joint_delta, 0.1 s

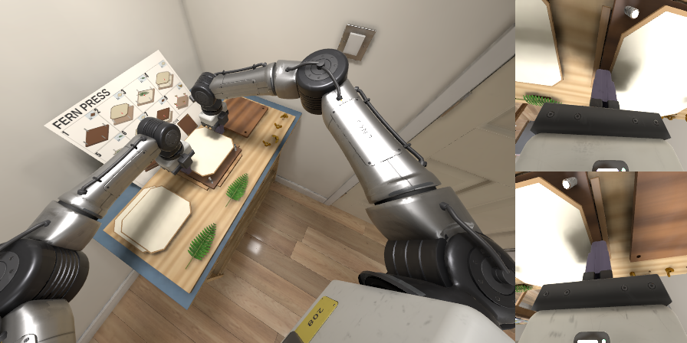R joints 97 27 -117 66 105 -72 14, 662 -226 95, 1 -1 -100, 36 -93 2, 0. L joints 86 4 -95 67 88 -85 84, 590 -39 93, -1 1 -100, 36 -93 -2, 0. Torso joints 294. Base. Camera 210 -42 604, 36 -31 -88, -65 -76 0

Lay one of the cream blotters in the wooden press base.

R495496504498505501497500 L499497501500495508508500 B500500500
